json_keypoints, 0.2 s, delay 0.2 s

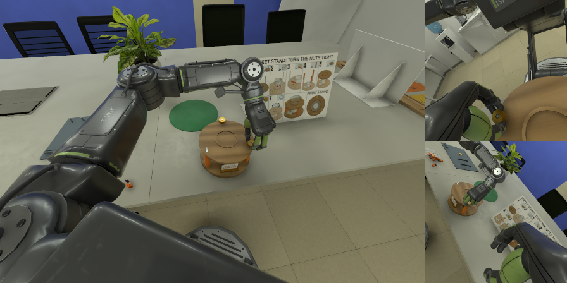R 423 -320 345, -2 -2 -100, 51 86 -3, 36, tips 15 21 125, 23 72 125, 6 73 125, -10 40 66, -22 39 60. L 431 6 128, -1 -1 -100, 73 69 -1, 19, tips 16 -30 124, 25 -63 126, 7 -64 125, -10 -42 56, -22 -42 51. Base. Head 20 50. Camera 94 25 510, 60 22 -77, 34 -94 0
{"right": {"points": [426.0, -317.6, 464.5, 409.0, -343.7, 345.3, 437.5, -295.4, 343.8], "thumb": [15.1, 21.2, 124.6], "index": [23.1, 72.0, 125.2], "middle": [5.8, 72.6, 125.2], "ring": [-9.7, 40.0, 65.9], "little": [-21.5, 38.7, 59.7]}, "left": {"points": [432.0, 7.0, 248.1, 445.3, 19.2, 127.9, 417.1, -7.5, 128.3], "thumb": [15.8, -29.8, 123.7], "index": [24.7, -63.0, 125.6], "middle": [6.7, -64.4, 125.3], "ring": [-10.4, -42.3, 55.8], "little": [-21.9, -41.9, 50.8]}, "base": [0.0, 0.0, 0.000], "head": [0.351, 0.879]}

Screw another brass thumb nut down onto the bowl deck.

{"right": {"points": [425.9, -317.6, 464.6, 408.8, -343.7, 345.4, 437.4, -295.3, 343.9], "thumb": [15.3, 21.4, 124.8], "index": [23.2, 71.9, 125.2], "middle": [5.8, 72.7, 125.2], "ring": [-9.7, 40.0, 65.0], "little": [-21.3, 38.6, 59.7]}, "left": {"points": [433.6, 4.2, 248.8, 443.7, 2.6, 128.6, 419.6, 3.7, 129.0], "thumb": [15.9, -42.6, 119.8], "index": [22.9, -54.0, 122.8], "middle": [6.4, -57.3, 122.6], "ring": [-10.2, -42.2, 55.8], "little": [-21.4, -41.4, 51.6]}}
